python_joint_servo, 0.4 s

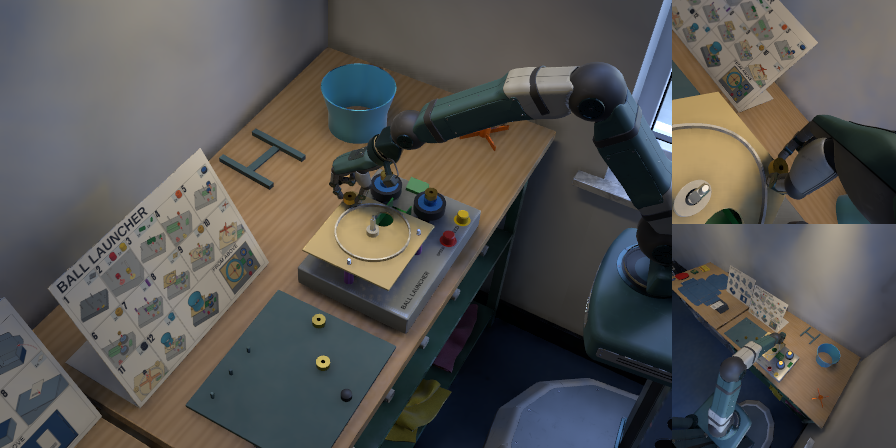R joints -4 29 97 17 0, 678 63 977, 0 0 -100, 100 7 0, 12, tips 15 28 124, 15 67 126, 7 44 66. Torso joints 602. Base. Camera 190 1210 2249, 28 -62 -74, -91 -42 0
arm.servo_j([-0.077, 0.512, 1.687, 0.297, 0.004])
arm.gripper.move(0.012)
arm.move_thumb(0.015, 0.028, 0.124)
arm.move_index(0.015, 0.067, 0.126)
arm.move_middle(0.007, 0.044, 0.066)
torso.move(0.602)
base.move(0.000, 0.000, 0.000)

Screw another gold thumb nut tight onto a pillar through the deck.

arm.servo_j([-0.077, 0.512, 1.686, 0.299, 0.004])
arm.gripper.move(0.009)
arm.move_thumb(-0.002, 0.032, 0.124)
arm.move_index(0.032, 0.063, 0.126)
arm.move_middle(0.007, 0.044, 0.070)
